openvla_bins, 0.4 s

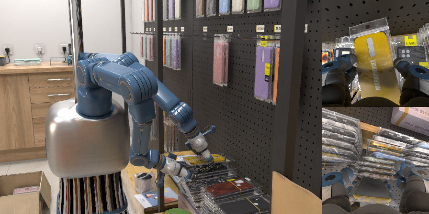R 98 260 1343, 81 41 42, -42 -8 90, 73, tips 0 -49 116, 16 45 118, -15 49 118. L 182 197 1365, 49 78 38, 24 30 -93, 71, tips 0 47 116, 15 -45 117, -16 -48 117. Camera 653, -1 -97 -22

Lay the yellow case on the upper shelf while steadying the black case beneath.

128 128 128 128 128 128 130 128 128 128 128 128 128 128 128 128 128 121 126 128 128 128 125 128 128 128 128 128 128 128 128 128
